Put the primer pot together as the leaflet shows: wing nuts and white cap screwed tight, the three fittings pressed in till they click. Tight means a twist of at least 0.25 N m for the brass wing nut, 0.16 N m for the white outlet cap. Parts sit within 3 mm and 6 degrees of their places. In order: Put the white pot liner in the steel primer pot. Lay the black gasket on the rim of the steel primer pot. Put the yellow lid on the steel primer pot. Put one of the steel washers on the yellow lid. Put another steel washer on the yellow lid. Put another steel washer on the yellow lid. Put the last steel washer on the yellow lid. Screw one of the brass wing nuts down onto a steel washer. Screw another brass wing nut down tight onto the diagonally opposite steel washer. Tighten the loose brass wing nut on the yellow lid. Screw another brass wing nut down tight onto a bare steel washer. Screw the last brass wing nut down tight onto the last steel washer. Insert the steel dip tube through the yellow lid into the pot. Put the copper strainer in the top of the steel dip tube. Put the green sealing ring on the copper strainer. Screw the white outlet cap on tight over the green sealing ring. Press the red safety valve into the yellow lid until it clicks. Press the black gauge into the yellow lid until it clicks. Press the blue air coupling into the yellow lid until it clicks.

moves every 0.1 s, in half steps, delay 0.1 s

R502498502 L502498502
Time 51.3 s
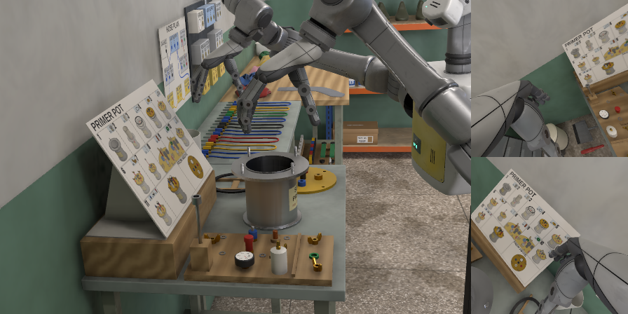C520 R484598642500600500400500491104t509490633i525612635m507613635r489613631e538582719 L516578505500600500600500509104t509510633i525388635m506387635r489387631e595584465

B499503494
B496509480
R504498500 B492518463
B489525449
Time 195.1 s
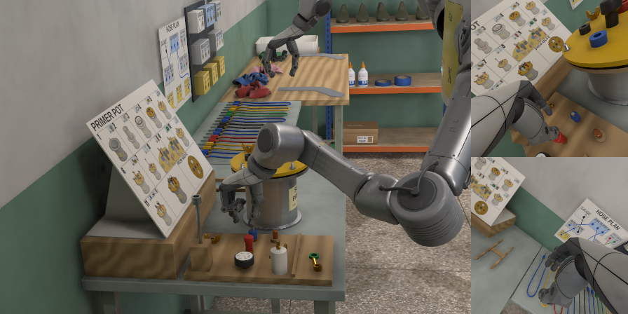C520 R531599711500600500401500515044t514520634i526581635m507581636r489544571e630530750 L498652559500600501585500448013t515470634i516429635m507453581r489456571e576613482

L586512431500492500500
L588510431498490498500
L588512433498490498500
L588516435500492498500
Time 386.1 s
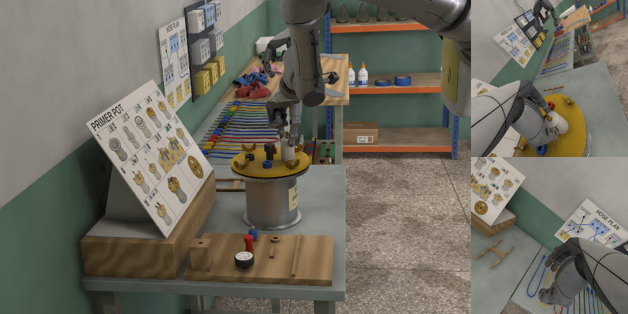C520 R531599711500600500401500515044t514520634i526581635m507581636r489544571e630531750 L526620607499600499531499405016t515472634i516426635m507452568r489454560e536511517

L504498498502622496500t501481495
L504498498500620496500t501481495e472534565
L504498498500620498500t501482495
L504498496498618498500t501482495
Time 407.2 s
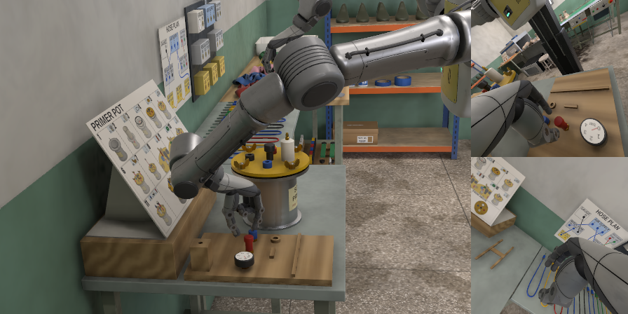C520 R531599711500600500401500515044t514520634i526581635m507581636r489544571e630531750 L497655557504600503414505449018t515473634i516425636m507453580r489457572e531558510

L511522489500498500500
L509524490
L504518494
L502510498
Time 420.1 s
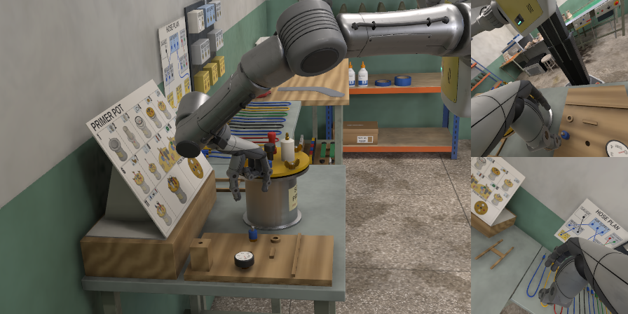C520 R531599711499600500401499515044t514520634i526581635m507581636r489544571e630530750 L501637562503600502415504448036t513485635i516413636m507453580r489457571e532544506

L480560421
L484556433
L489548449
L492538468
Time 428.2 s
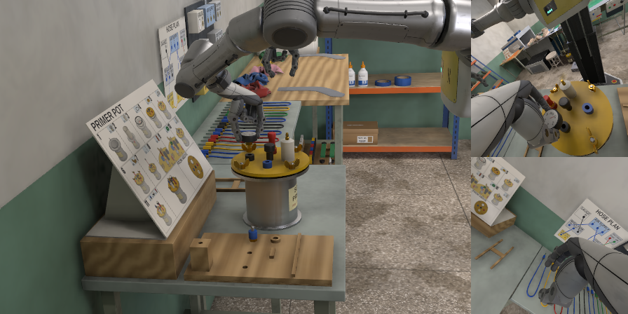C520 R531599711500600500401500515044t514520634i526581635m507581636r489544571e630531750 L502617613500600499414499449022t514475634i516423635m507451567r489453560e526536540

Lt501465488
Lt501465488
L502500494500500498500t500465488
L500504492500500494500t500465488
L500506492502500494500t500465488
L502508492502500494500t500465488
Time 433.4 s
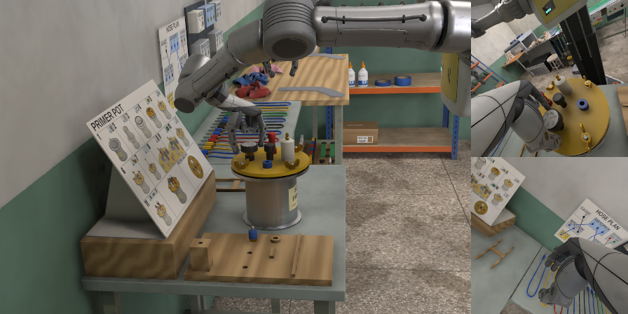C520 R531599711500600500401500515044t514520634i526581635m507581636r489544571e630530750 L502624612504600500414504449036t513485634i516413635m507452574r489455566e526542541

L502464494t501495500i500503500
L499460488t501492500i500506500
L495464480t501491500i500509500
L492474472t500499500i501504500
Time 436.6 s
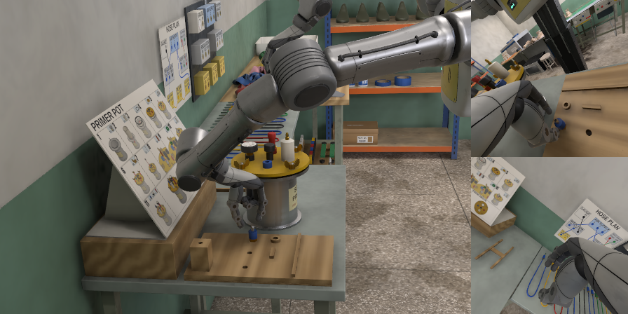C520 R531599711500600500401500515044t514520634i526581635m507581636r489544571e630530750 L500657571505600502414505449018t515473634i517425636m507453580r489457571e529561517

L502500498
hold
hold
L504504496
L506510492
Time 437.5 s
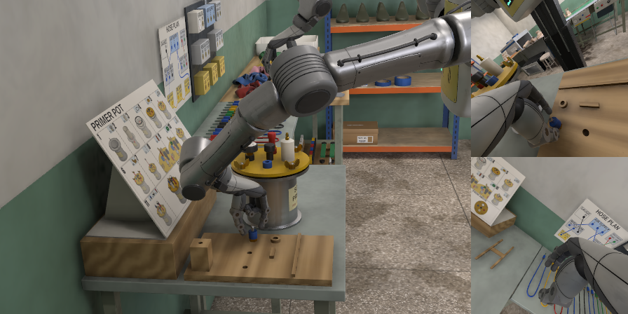C520 R531599711500600500401500515044t514520634i526581635m507581636r489544571e630530750 L501662570505600502414506449018t515473634i517425636m507453580r489457571e529564518

L502508498
L502502498
hold
Lt501497500i500502500
Lt501495500i500505500
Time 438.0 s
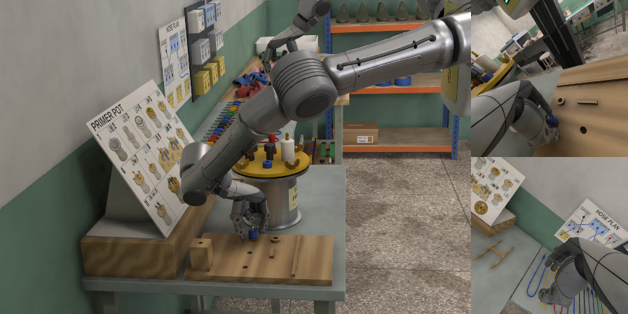C520 R531599711499600500401499515044t514520634i526581635m507581636r489544571e630530750 L501665570505600503414505449018t515473634i517425636m507453580r489457571e529566518

Lt501495500i500505500
Lt501496500i500505500
Lt501496500i500506500
Li500506500
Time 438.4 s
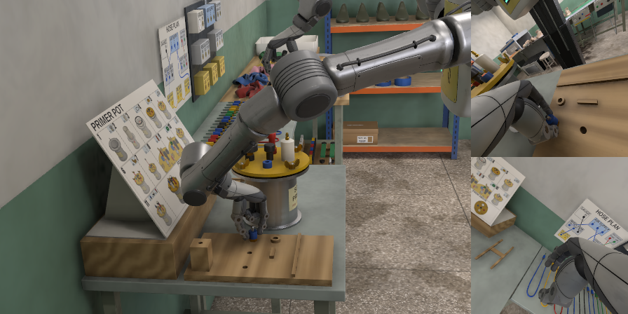C520 R531599711500600500401500515044t514520634i526581635m507581636r489544571e630530750 L501665570505600502414505449009t516468634i517431636m507453580r489457571e529565518

Lt501496500i500501500
Lt500492498i501509497
Lt502479493i504522492m500500497r500500497
Lt503468486i506533484
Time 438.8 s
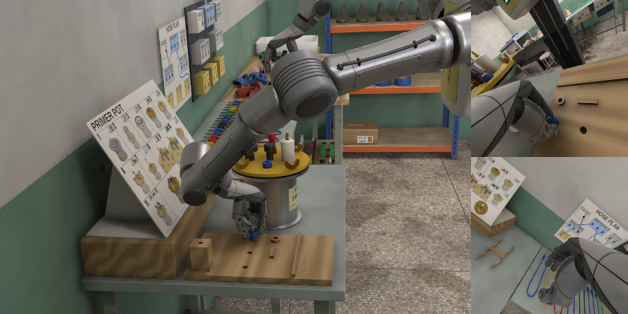C520 R531599711499600500401500515044t514520634i526581635m507581636r489544571e630530750 L501665570505600502414505449006t516466634i517433636m507453580r489457571e529565518

Lt503467485i506533484m500500496r500500497
Lt504466485i506534483m500500497r500500497
Lt504467485m500500497r500500497
Lt504467485m500500497r500500497
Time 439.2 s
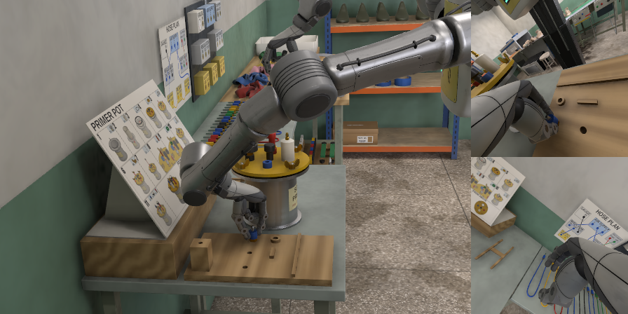C520 R531599711500600500401500515044t514520634i526581635m507581636r489544571e630530750 L501665570505600502414505449005t516465634i517435635m507453575r489456567e529565518

Lt504467485m500500497r500499497
L502494498t504467485m500500497r500499497
L502482498t504467485m500500497r500499497
L502470498t504467485m500500497r500499497
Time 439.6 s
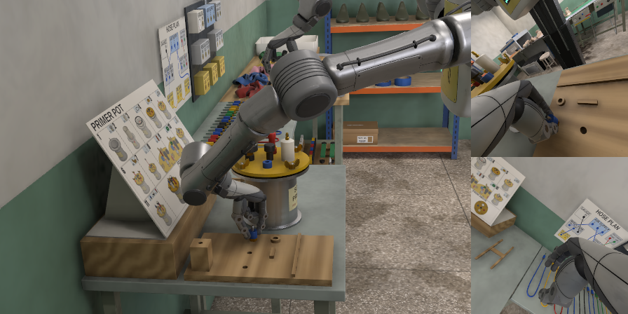C520 R531599711500600500401500515044t514520634i526581635m507581636r489544571e630530750 L501664570505600502414505449005t516464634i517435635m507453572r489455563e529565518

L500460494t504467485m500500497
L499456490t504467485m500499497r500499499
L495460484t504467485r500499499
L493464476t504467485
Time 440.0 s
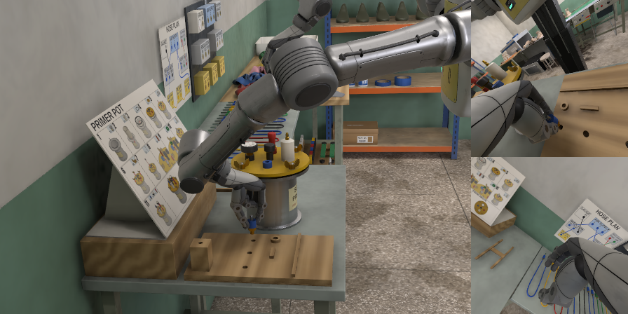C520 R531599711499600500401500515044t514520634i526581635m507581636r489544571e630530750 L501656569504600503414505449005t516464634i517435635m507452568r489454561e529560515

L490466465t504467485
L486464461t504467485
L486464461t504467485
L490466467500500502500t504467485
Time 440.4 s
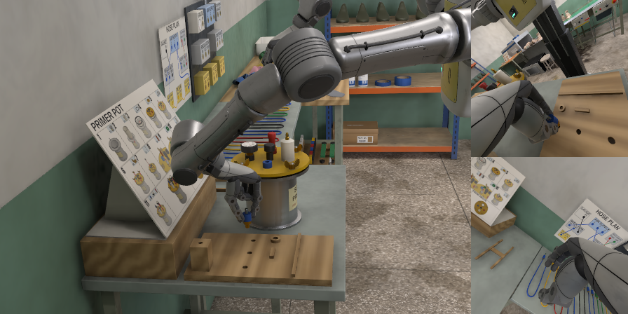C520 R531599711500600500401500515044t514520634i526581635m507581636r489544571e630530750 L498649562505600503414505449005t516464634i517435635m507452568r489454560e530555511

L495468478t504467485
L499466490t504467485
L502464498t503467485
L506464506t503467485
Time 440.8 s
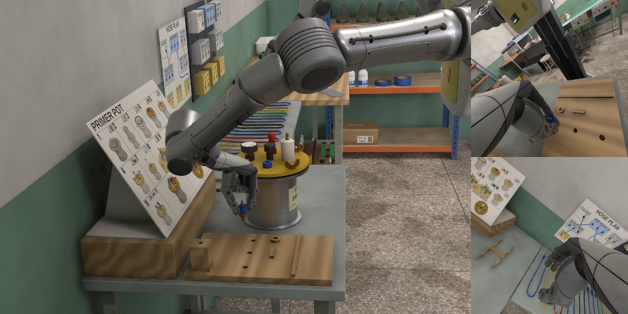C520 R531599711500600500401500515044t514520634i526581635m507581636r489544571e630530750 L496642558504600503414504449005t516464634i517435635m507452568r489454560e532550508

L507462512t503467485
L509458521t503467485e497470512
L514454529t503467485e497466514
L518448539t503467485e499468512
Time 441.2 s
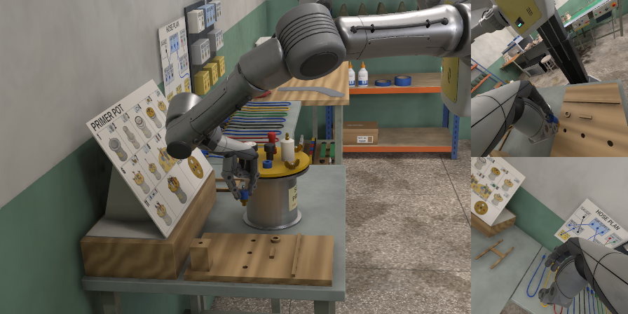C520 R531599711500600500401500515044t514520634i526581635m507581636r489544571e630530750 L497633562504600503414504449005t516464634i517435635m507452568r489454560e532544507

L521442549t503467485
L525440555498500500500t503467485
L527444558t503467485
L527452556500500500500t503467485
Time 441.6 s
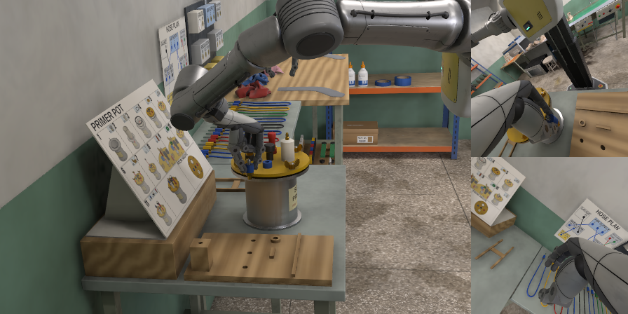C520 R531599711500600500401500515044t514520634i526581635m507581636r489544571e630530750 L502621573503600501414503449005t516464634i517435635m507452568r489454560e532536510

L523462551t503467485
L521472547500500500500t503467485
L522480543500500502500t503467485
L522488541t503467485
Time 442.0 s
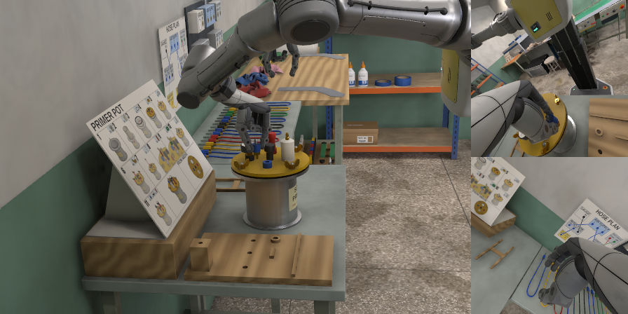C520 R531599711500600500401500515044t514520634i526581635m507581636r489544571e630530750 L506614585503600501414503449005t516464634i517435635m507452568r489454560e531530514

L520494539500500502500t503467485
L520500539500500502500t503467485
L518506535500500502500t503467485
L515512527t503467485
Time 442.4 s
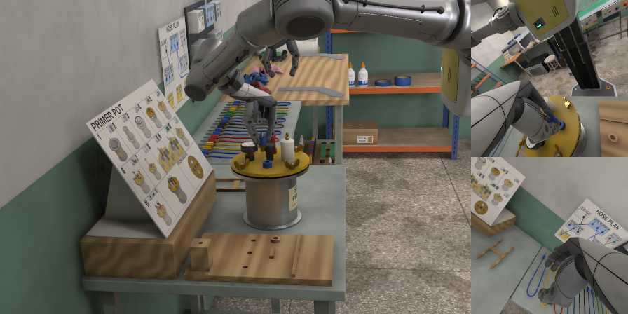C520 R531599711500600500401500515044t514520634i526581635m507581636r489544571e630530750 L510614594501600500414501449005t516464634i517435635m507452568r489454560e530529519

L511518519t503467485e493508524
L508520508t503467485e495510516
L504512502500500502500t503467485
Lt503467485
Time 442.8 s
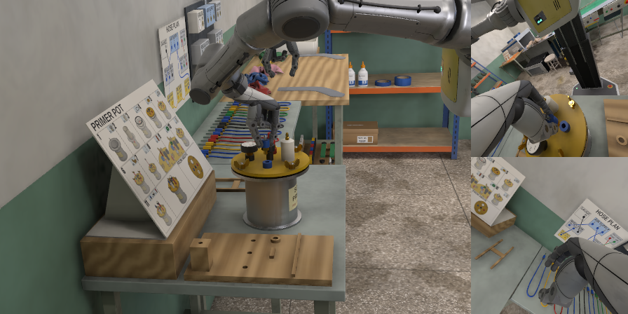C520 R531599711500600500401500515044t514520634i526581635m507581636r489544571e630530750 L512618598501600500414501449005t516464634i517435635m507452568r489454560e529530523

Lt503467485
Lt503467485
Lt503467485
L504500494502500496500t503467485
L505504490504500494500t503467485
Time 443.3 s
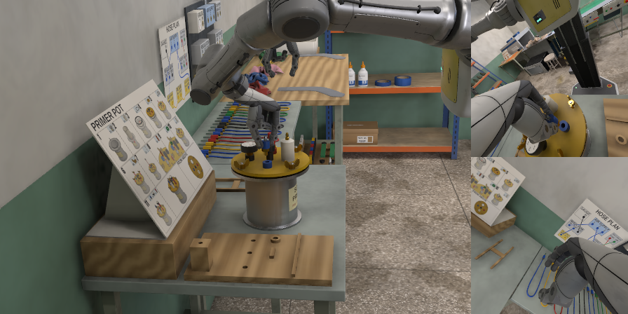C520 R531599711499600500401499515044t514520634i526581635m507581636r489544571e630530750 L512618598500600500414500449005t516464634i517435635m507452568r489454560e529530524

L503506490504500494500t503467485
L503506490t503467485
L504508494502500498500t503467485
L504508496t503467485
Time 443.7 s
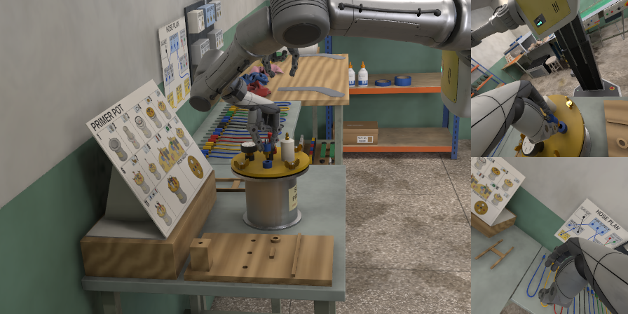C520 R531599711500600500401500515044t514520634i526581635m507581636r489544571e630530750 L512619596504600502414505449005t516464634i517435635m507452568r489454560e529532522

L502508498t502467485
L500508498t502467485
L502510498t502467485
L502510498t502467485
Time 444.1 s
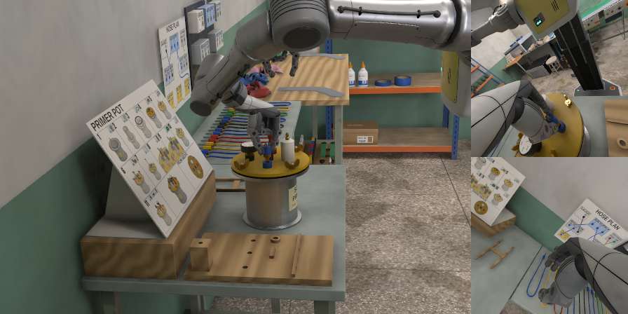C520 R531599711499600500401500515044t514520634i526581635m507581636r489544571e630530750 L512622596505600502414505449005t516464634i517435635m507452568r489454560e529534522

L502508498t502467485
L504506496t502467485
L504506496t502467485
Lt502467485
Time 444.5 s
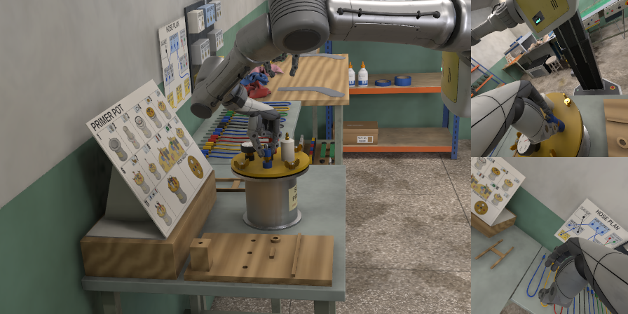C520 R531599711499600500401499515044t514520634i526581635m507581636r489544571e630530750 L513623596504600502414505449005t516465634i517435635m507452568r489454560e528535522

Lt502467485
Lt502467485
Lt502467485
L502508498t502467485
L502514498t502467485
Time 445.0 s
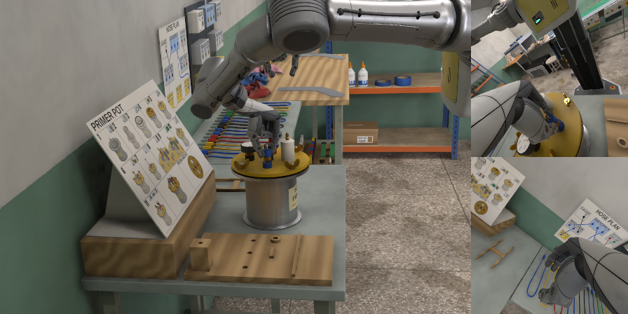C520 R531599711500600500401500515044t514520634i526581635m507581636r489544571e630531750 L512623596504600502414505449005t516465634i517435635m507452568r489454560e528535522

L504520496t502467485
L504522496t502467485
L502518496t502467485
Lt504466486
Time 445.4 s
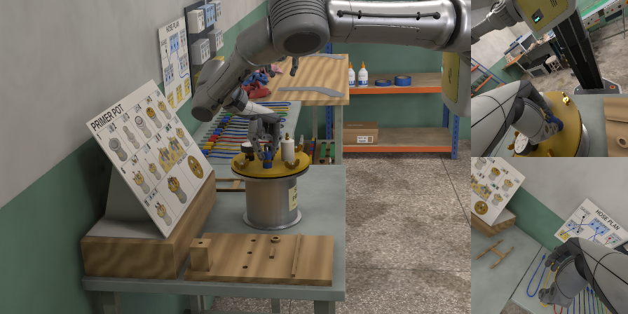C520 R531599711499600500401499515044t514520634i526581635m507581636r489544571e630531750 L513625596504600503414505449005t516465634i517435635m507452568r489454560e528537522

L502504496t504467486
L502496496t504467486
L502496496t504466486
Lt504466485
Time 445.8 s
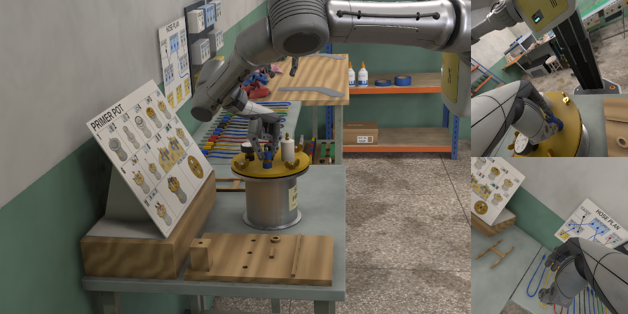C520 R531599711500600500401500515044t514520634i526581635m507581636r489544571e630531750 L512625596505600502414505449005t516465634i517435635m507452568r489454560e528537522

Lt504467485
Lt504467485
Lt502476491i504525490
Lt500493498i501507498
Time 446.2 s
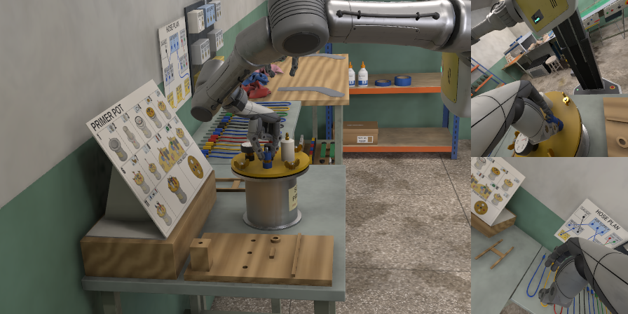C520 R531599711499600500401499515044t514520634i526581635m507581636r489544571e630530750 L512625596504600502414505449005t516465634i517435635m507452568r489454560e528536522

Lt500501500i499500500
L504498496i494499500
Lt500500499i499499500
Lt500500499i499499499
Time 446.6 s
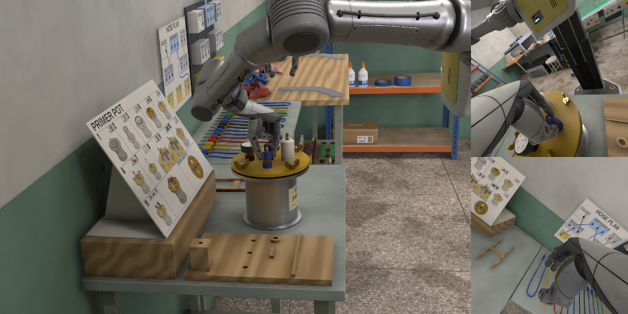C520 R531599711499600500401499515044t514520634i526581635m507581636r489544571e630530750 L513624596504600503414505449009t516467634i518433636m507452568r489454560e528536522

Lt499502500i498497499
Lt499505500i498494499m500500502r500501504
Lm500501508r500501506
Li500497500m500501505r500501506
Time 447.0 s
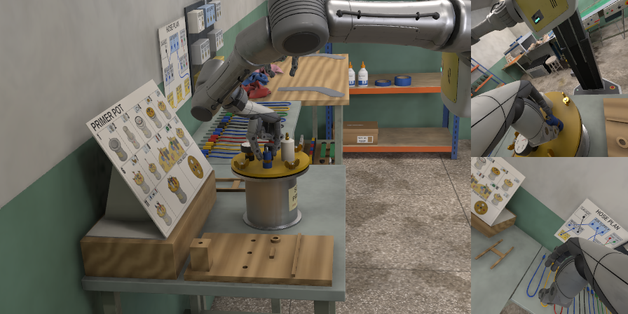C520 R531599711500600500401500515044t514520634i526581635m507581636r489544571e630530750 L513624596505600502414505449014t515471634i516429635m507452569r489454562e528536522

L502496498t500500501m500503505r500501506
L502484498m500502504r500501505
L502470496m500501504r500501504
L500460496
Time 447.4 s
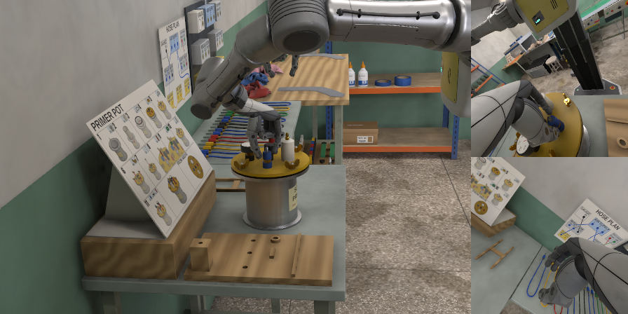C520 R531599711500600500401500515044t514520634i526581635m507581636r489544571e630530750 L513622596504600502414505449015t515472634i516426635m507455576r489456570e528536522

L500456496m500499502
L496458492m500499502
L495464484
L489466477500498500500m500499502
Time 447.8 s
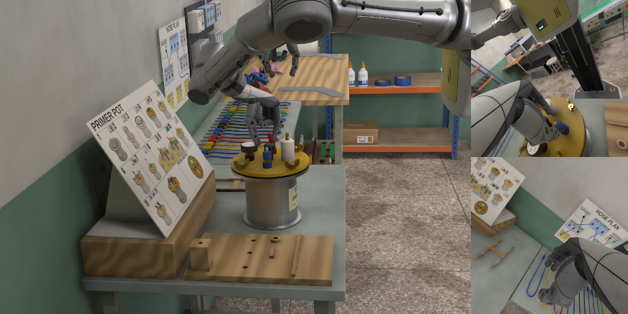C520 R531599711499600500401499515044t514520634i526581635m507581636r489544571e630530750 L512614595504600503414505449015t515472635i516426635m507454578r489456571e530531520

L485464473500496500500r500500501
L480458463500494500500
L476456457498494500500
L474456455498492500500
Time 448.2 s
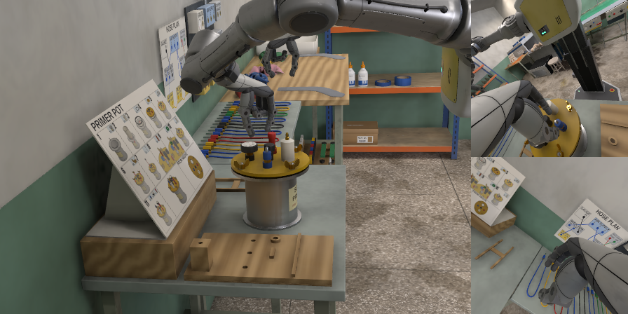C520 R531599711500600500401500515044t514520634i526581635m507581636r489544571e630530750 L508606589504600503416505446015t515472635i516426635m507453580r489456572e532527516

L476460455500490500500e511480481
L478464457500486502500
L480466459498484502500
L482474461498484502500
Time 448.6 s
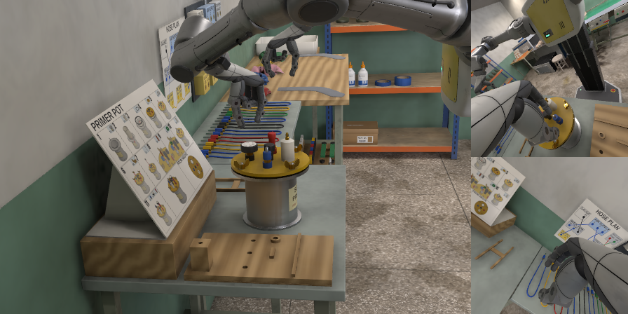C520 R531599711500600500401500515044t514520634i526581635m507581636r489544571e630530750 L502597580503600503421504439015t515472635i516427635m507453580r489456572e535522510

L480478461498482502500
L480482459498480502500
L482486459498478502500
L482492459498478502500
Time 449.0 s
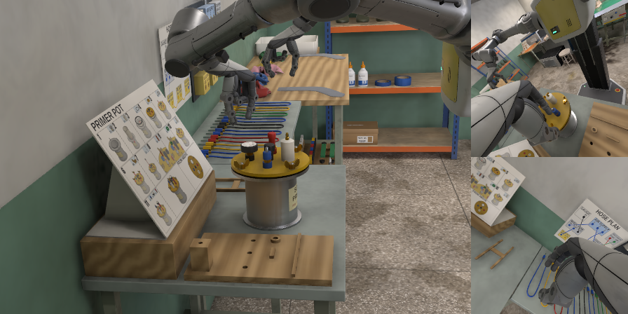C520 R531599711500600500401500515044t514520634i526581635m507581636r489544571e630530750 L498593572502600501430502428015t515472635i516427635m507453580r489456572e538519504

L484498461500480502500
L486508465500484502500
L489514473498488502500
L493518484498492502500
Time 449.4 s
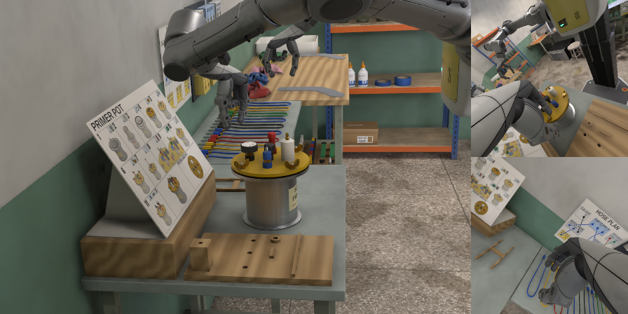C520 R531599711499600500401499515044t514520634i526581635m507581636r489544571e630530750 L494594564500600501441501419015t515472635i516427635m507453580r489456572e542519498

L498518492
L502512496500498500500
hold
hold
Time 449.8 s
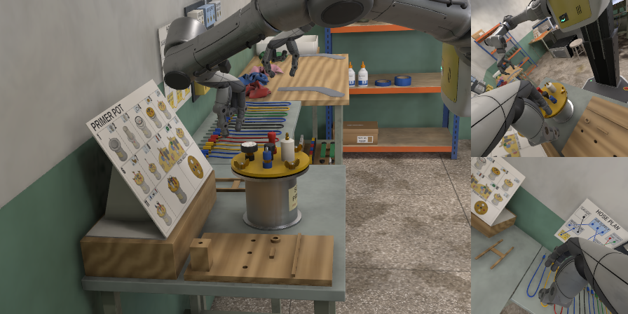C520 R531599711500600500401500515044t514520634i526581635m507581636r489544571e630530750 L493597562500600500443500418015t515472635i516427635m507453580r489456572e542521496

hold
hold
hold
L502498500
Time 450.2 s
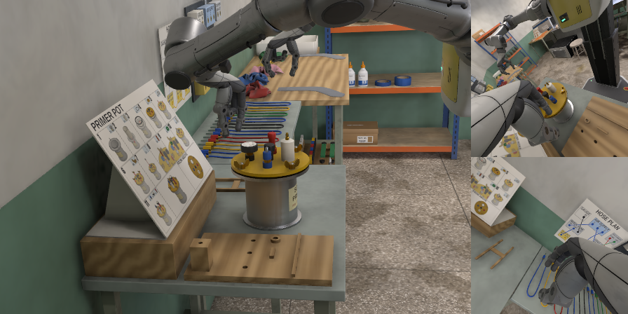C520 R531599711499600500401499515044t514520634i526581635m507581636r489544571e630530750 L493597562500600500443500418015t515472635i516427635m507453580r489456572e542521496

hold
hold
hold
hold
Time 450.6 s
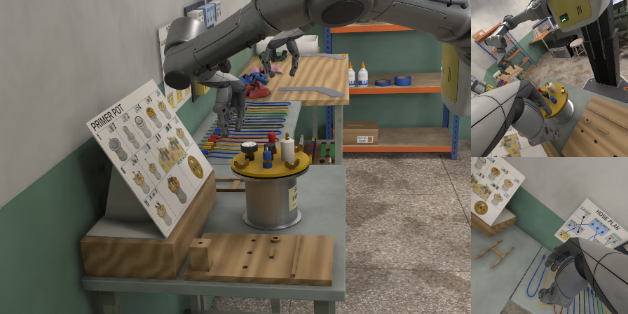C520 R531599711500600500401500515044t514520634i526581635m507581636r489544571e630530750 L493597563500600500443500418015t515472635i516427635m507453580r489456572e542521496

done
